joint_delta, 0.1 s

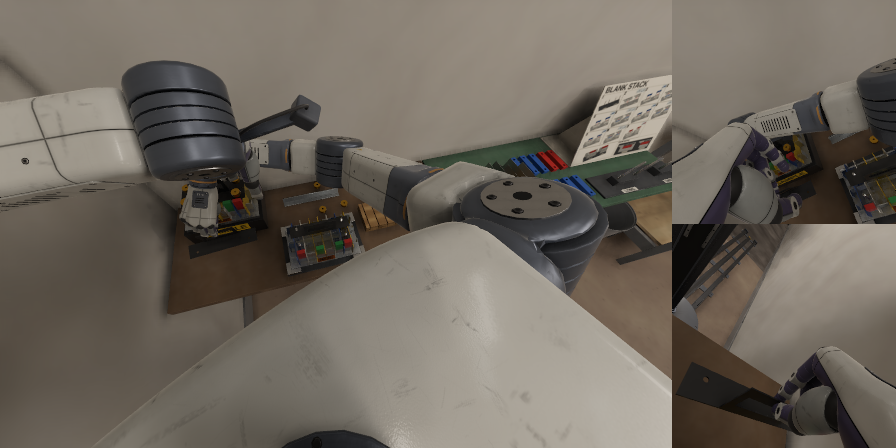R joints 61 8 -68 58 100 -84 -108, 534 54 179, 9 25 -96, -82 57 7, 0, tips 14 43 124, 18 54 126, 6 44 66, -10 41 59, -21 40 54. L joints 100 9 -84 122 66 -97 97, 393 -81 418, 0 0 -100, -97 24 0, 15, tips 15 -26 124, 15 -68 126, 7 -44 74, -10 -40 66, -22 -39 59. Torso joints 889. Base. Head -38 61. Camera 102 -39 732, 38 -30 -87, -61 -79 0

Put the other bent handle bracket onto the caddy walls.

R500577516638504482564500t501514495i501486495m500500498r500501499l500501499 L500497499499500499501500t500500500i500501500m500500499r500500500l500500500 B500500500
